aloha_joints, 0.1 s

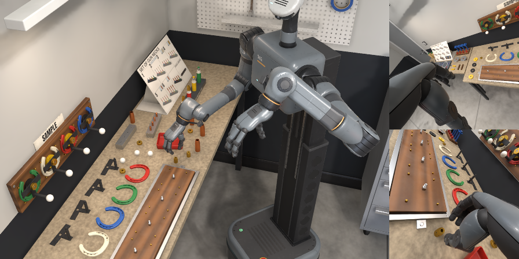R joints -11 23 -22 113 4 -58 21, 475 -215 938, 0 0 -100, 99 12 0, 27, tips 17 25 123, 25 69 124, 6 68 125, -13 40 66. L joints 14 85 27 123 86 -96 34, 472 381 1430, 0 0 -100, -100 0 0, 96, tips 17 13 122, 29 -106 123, 6 -107 125, -18 -107 121. Torso joints 857. Base. Camera 1051 1259 2318, -33 -71 -63, -90 44 -3
[0.239, 1.476, 0.475, 2.144, 1.498, -1.683, 0.588, 1.00, 0.017, 0.013, 0.122, 0.029, -0.106, 0.123, 0.006, -0.107, 0.125, -0.018, -0.107, 0.121, -0.198, 0.401, -0.387, 1.967, 0.075, -1.016, 0.366, 0.28, 0.017, 0.025, 0.123, 0.025, 0.069, 0.124, 0.006, 0.068, 0.125, -0.013, 0.040, 0.066, 0.857, 0.000, 0.000, 0.000]

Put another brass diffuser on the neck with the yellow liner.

[0.240, 1.477, 0.474, 2.144, 1.499, -1.683, 0.588, 1.00, 0.017, 0.013, 0.122, 0.029, -0.106, 0.123, 0.006, -0.107, 0.125, -0.018, -0.107, 0.121, -0.194, 0.390, -0.394, 1.939, 0.064, -0.995, 0.370, 0.28, 0.017, 0.024, 0.123, 0.026, 0.068, 0.124, 0.006, 0.069, 0.125, -0.013, 0.041, 0.067, 0.857, 0.000, 0.000, 0.000]
